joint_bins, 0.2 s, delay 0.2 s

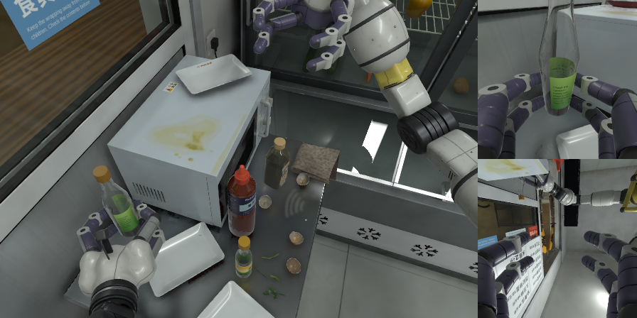R joints 84 35 -21 54 -51 104 42, 780 -376 521, -9 99 -11, -100 -9 0, 110, tips 30 -68 234, 29 68 234, -29 67 234, -29 -67 234. L joints 89 38 -88 100 -137 34 -39, 951 58 161, 75 -55 -37, -59 -81 0, 50, tips 29 39 233, 29 -37 234, -29 -39 234, -29 39 234. Torso joints 463. Camera 467 187 871, 41 -51 -76, -78 -62 0

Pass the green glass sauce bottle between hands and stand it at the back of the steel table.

128 128 128 127 128 128 128 140 128 128 128 128 128 128 128 128 128 128 128 128 118 127 130 124 117 126 132 45 128 128 128 128 128 128 128 128 128 128 128 128 128
